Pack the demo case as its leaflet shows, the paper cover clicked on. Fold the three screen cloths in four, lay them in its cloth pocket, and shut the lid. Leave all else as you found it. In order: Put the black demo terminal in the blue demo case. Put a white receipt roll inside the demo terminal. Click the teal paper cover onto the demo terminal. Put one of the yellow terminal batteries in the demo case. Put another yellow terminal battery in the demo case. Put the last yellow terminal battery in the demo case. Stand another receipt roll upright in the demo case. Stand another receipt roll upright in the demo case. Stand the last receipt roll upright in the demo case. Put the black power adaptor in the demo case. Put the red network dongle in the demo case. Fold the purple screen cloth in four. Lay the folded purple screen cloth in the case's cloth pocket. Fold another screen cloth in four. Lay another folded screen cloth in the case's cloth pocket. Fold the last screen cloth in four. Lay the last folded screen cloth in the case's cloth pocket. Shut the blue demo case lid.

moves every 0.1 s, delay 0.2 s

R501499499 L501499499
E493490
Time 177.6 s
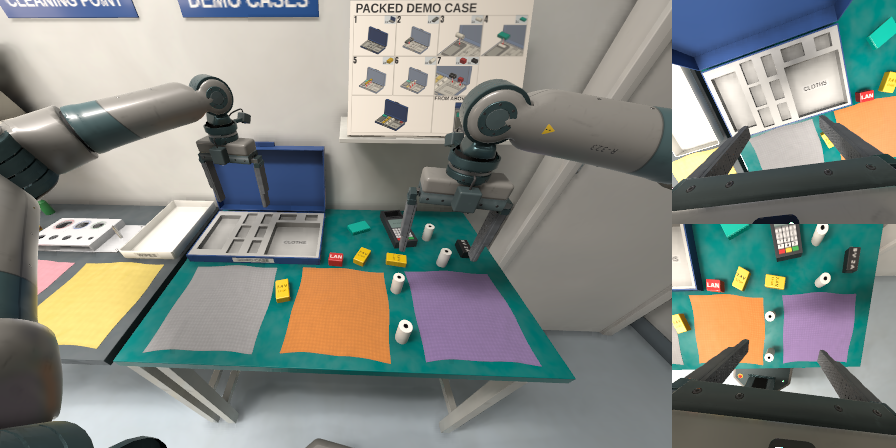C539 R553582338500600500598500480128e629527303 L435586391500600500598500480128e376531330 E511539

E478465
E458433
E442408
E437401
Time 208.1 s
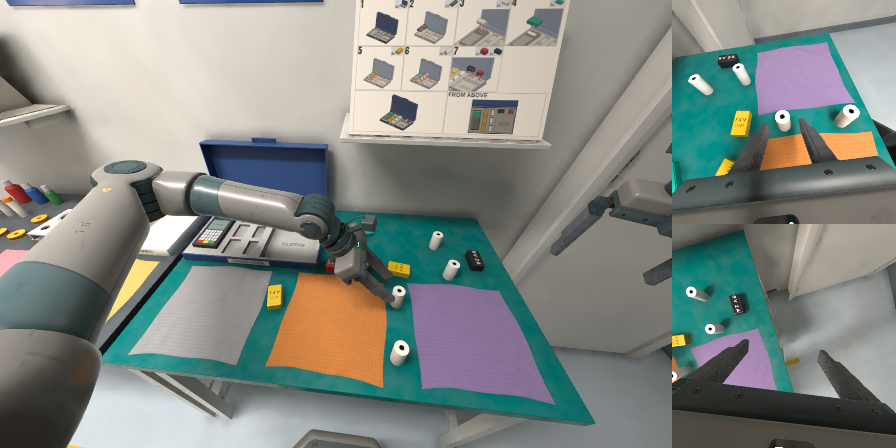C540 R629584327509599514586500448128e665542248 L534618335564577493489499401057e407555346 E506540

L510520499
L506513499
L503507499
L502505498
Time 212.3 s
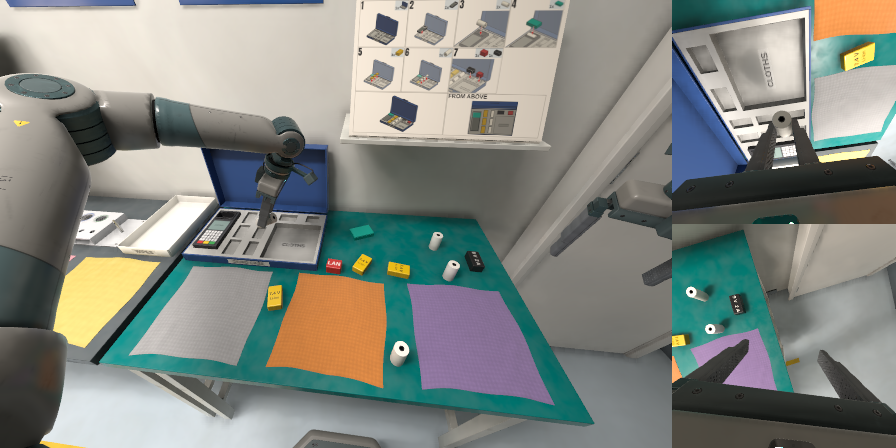C540 R629584326509599514586500448128e665542247 L442604387457590504489499401029e402521339 E506540

L447506534503501516500e509511507
L447506534503501517500e511513508
L448505534503501517500e513515509
L450505533503501517500e514517509
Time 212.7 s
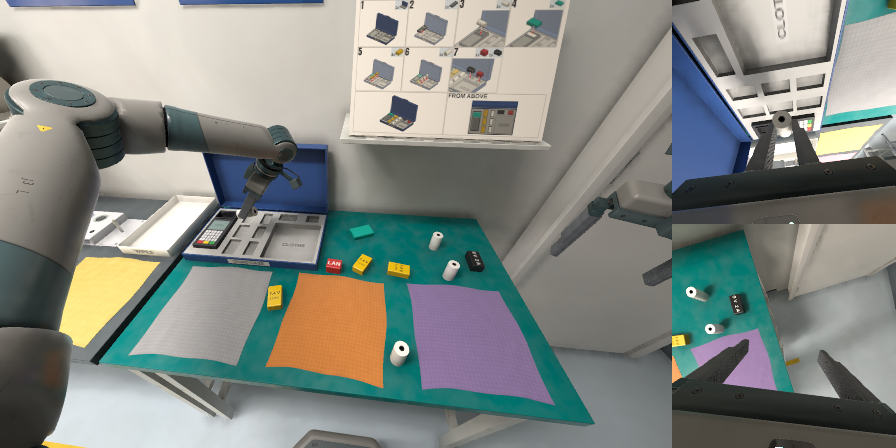C540 R629584326509599514586500448128e665542247 L423606400440580506489499401029e405524341 E506540

L453506531502501515500e514519509
L462509525502501511500e509520507
L473512518e503523506
L481515512e497526504
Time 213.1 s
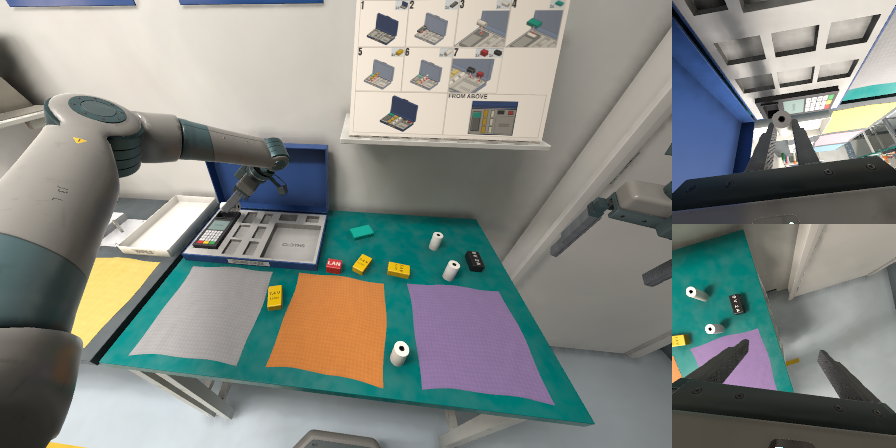C540 R629584326509599514586500448128e665542247 L406608411426567507489499401029e409530344 E506540

L485516508
L490511504
hold
hold
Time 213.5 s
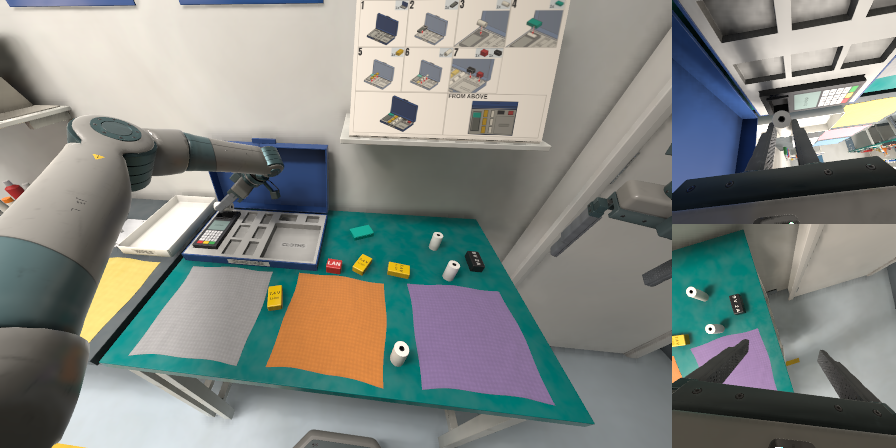C540 R629584326509599514586500448128e666542247 L399614416424564508489500401029e407537344 E506540

L499500499
hold
hold
L500503499500499500500
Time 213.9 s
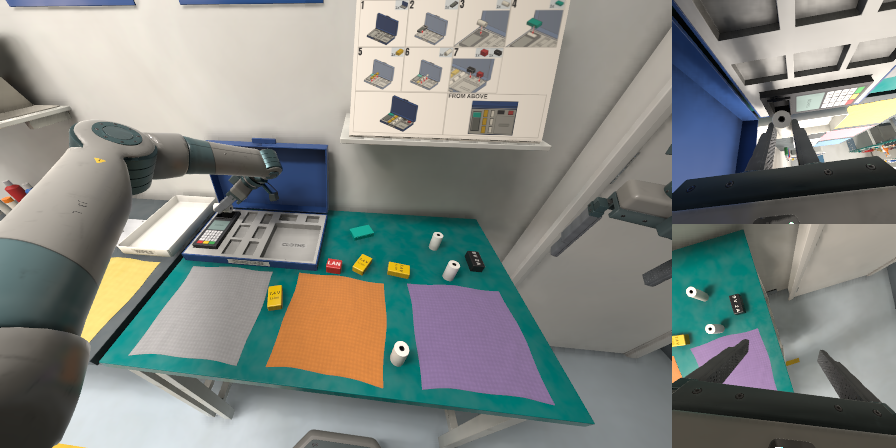C540 R629584326509599514586500448128e665542247 L399614416424564509488500401029e407537344 E506540

L500506499
L500508499
L499507499
L499506499
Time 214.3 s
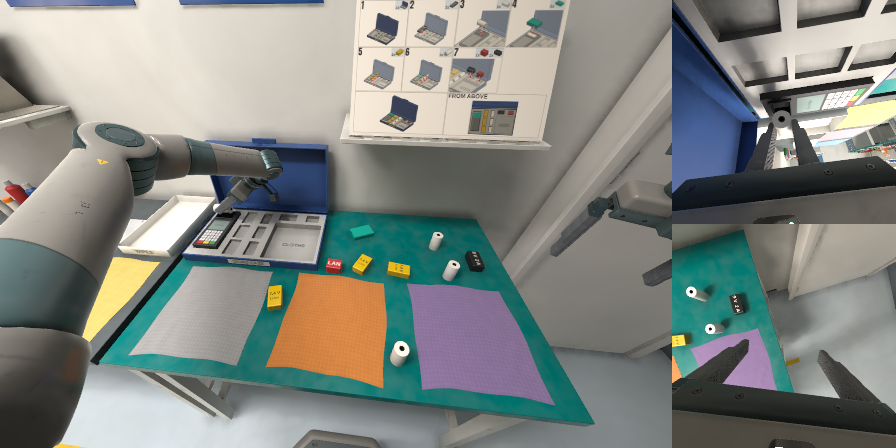C540 R629584326509599514586500448128e665542247 L399616416424564508489500401029e408538345 E506540

L499505499
L499505499
L500505499
hold
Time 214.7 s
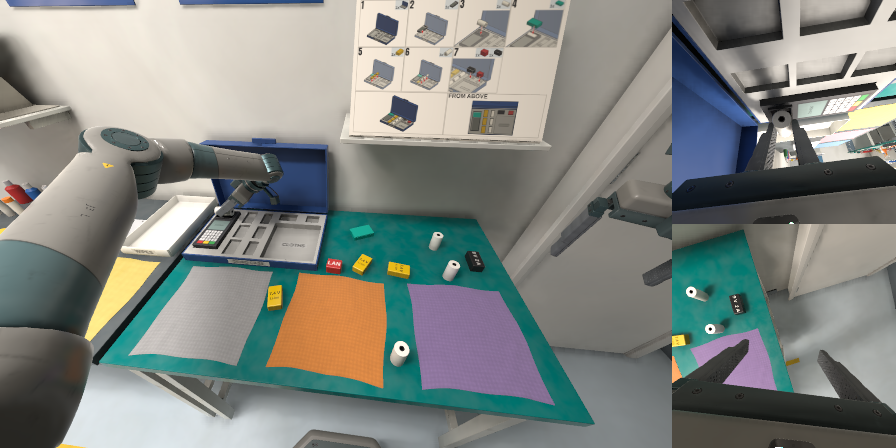C540 R629584326509599514586500448128e665542247 L399618416424564508489500401029e408540345 E506540

hold
hold
hold
L499500499500500500510
L499500499500500500509
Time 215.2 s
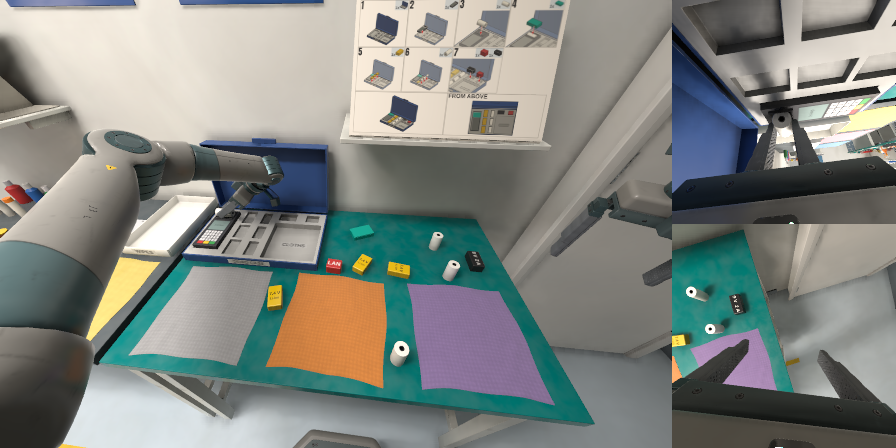C540 R629584326509599514586500448128e665542247 L399619416424564508489500401029e408541345 E506540

hold
hold
hold
hold
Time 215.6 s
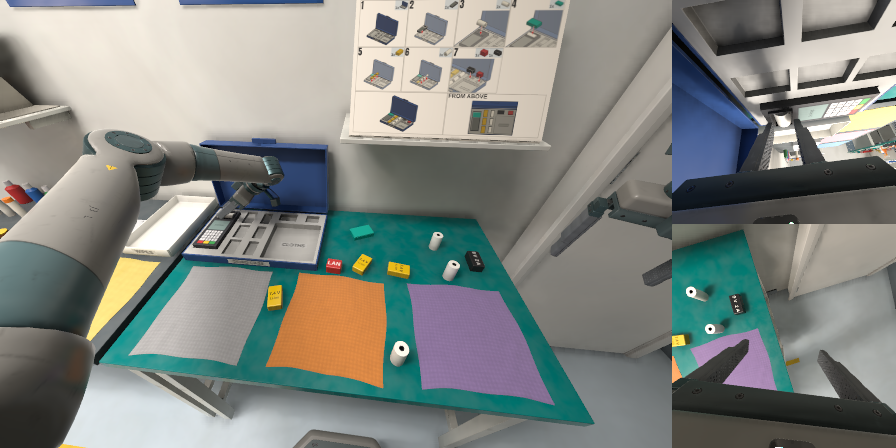C540 R629584326509599514586500448128e665542247 L399619416423564508489500401038e408541345 E506540

L499499499500500500540
L502495499500500500540
L505489499500500500537
L507484498
L507484498
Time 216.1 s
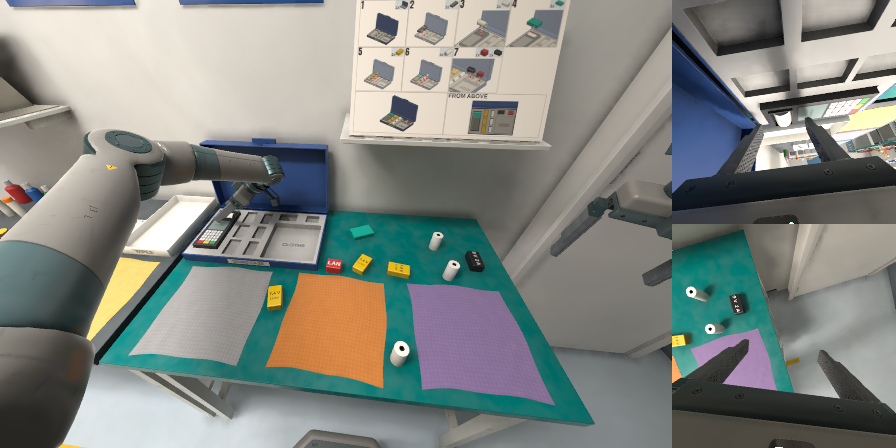C540 R629584326509599514586500448128e665542247 L400618416423564508489500401092e409540345 E506540

hold
L502495499
hold
L499499499
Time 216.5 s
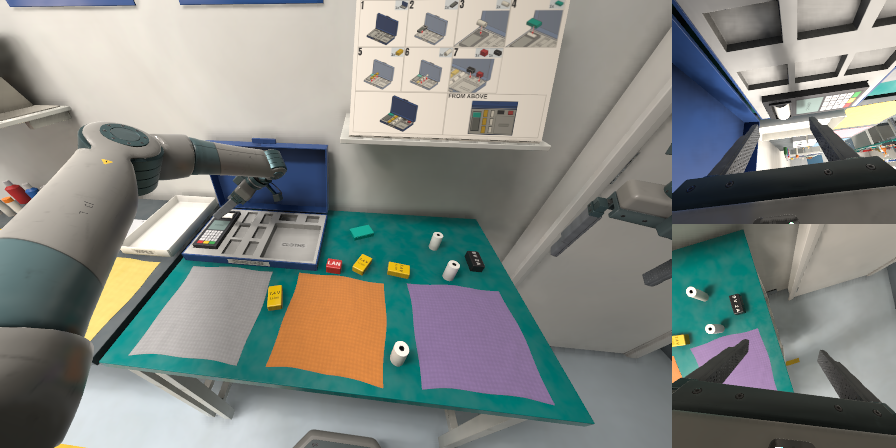C540 R629584326509599514586500448128e665542247 L402614416423564508489500401092e409538345 E506540

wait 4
L498500499
hold
hold
hold
L506495490504494497500
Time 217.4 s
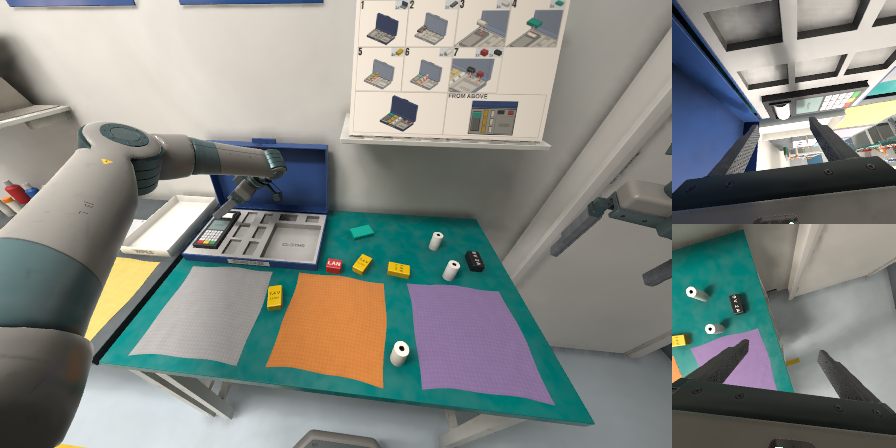C540 R629584326509599514586500448128e665542247 L402614416423564508489500401092e409538345 E506540

L512491481507488494500
L517488476510484492500e493488495
L517488475510484491500
L517489475510484491500
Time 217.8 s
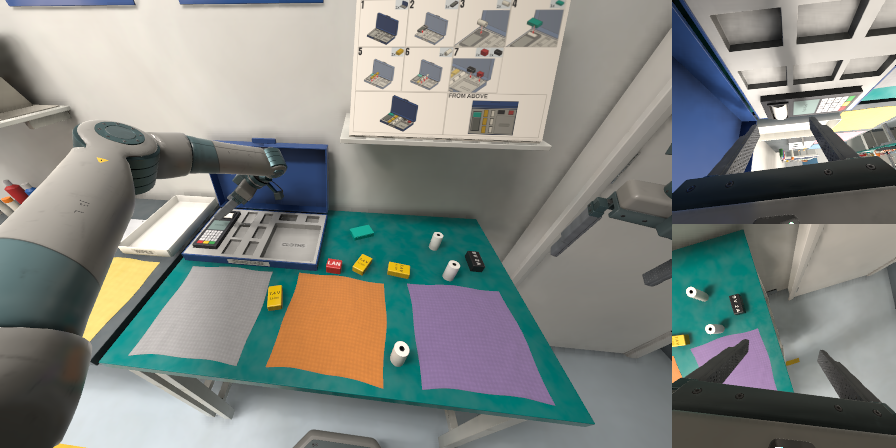C540 R629584326509599514586500448128e665542247 L404612412426567505498506400092e407535344 E506540

L517489475510483492500
L518490476510483492500
L519489477510483492500
L522491477510483491500
